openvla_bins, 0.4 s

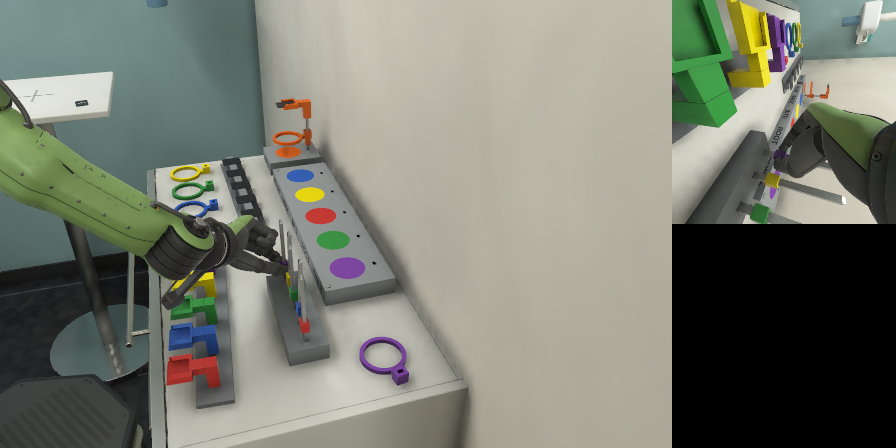R -89 64 898, 76 41 51, -27 -52 81, 2, tips 15 33 124, 16 58 126, 6 44 70, -10 40 61. Base. Camera 602, 0 -84 -54

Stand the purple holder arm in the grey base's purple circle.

129 110 117 128 128 128 1 128 128 128 128 128 128 128 128 126 128 129 126 128 128 128
